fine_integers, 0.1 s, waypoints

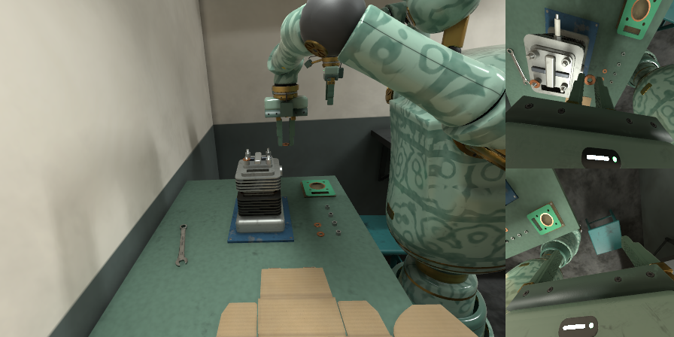R 301 -412 297, 0 0 -100, 0 -100 0, 110. L 440 -41 240, 0 0 -100, -99 -15 0, 20. Base. Camera 380 678 458, 20 -90 -38, -98 -19 -6
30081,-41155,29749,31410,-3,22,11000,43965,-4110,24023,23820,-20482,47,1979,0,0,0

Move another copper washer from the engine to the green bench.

30137,-41156,29664,31416,-5,3,11000,39823,-3788,18752,23784,-20371,-32,0,1,3,2
